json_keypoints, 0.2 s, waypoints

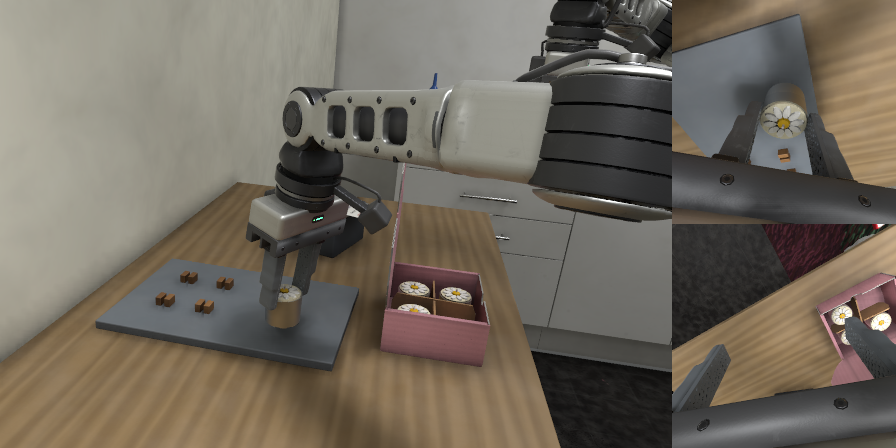R 389 -108 243, 0 0 -100, 0 100 0, 110. L 626 184 79, 17 -4 -99, 24 97 0, 43. Base. Camera 348 676 374, 38 -86 -35, -90 -43 7
{"right": {"points": [389.1, -108.5, 363.0, 389.0, -173.4, 243.0, 389.1, -43.4, 243.1]}, "left": {"points": [606.4, 188.8, 197.5, 633.8, 214.7, 79.3, 618.9, 153.8, 79.1]}, "base": [0.0, 0.0, 0.000]}

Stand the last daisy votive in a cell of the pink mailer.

{"right": {"points": [388.9, -108.2, 363.1, 388.8, -173.1, 243.1, 388.9, -43.1, 243.1]}, "left": {"points": [575.7, 209.1, 223.7, 601.5, 235.4, 105.6, 590.5, 176.0, 105.4]}}
